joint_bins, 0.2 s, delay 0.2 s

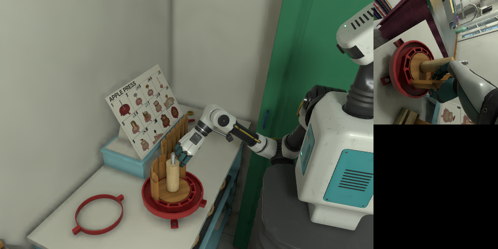R joints 4 23 125 51 -84 -67, 461 -219 999, 47 -8 -88, 19 98 1, 26, tips 15 26 124, 24 67 125, 7 67 125, -9 40 66, -21 39 60. Torso joints 452. Base. Camera 261 615 1727, 18 -82 -55, -97 -24 3

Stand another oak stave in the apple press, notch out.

144 148 126 146 122 159 69 128 128 128 128 128 128 128 128 128 128 128 128 128 128 128 128 128 128 128
